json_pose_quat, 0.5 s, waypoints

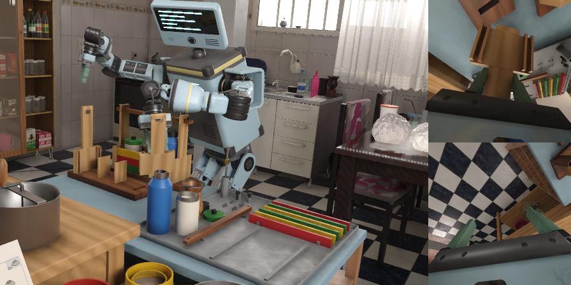R 491 -368 1136, 23 -8 -97, 33 94 0, 110. L 559 357 980, 7 34 -94, -90 43 9, 50. Base. Camera 1474 1657 1397, -65 -72 -23, -75 66 7
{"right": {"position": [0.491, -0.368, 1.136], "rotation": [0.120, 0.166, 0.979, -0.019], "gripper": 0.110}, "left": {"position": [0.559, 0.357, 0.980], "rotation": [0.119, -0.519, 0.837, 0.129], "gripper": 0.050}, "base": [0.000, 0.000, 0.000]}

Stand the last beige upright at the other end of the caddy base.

{"left": {"position": [0.580, 0.281, 0.969], "rotation": [0.177, -0.688, 0.652, 0.265], "gripper": 0.040}}
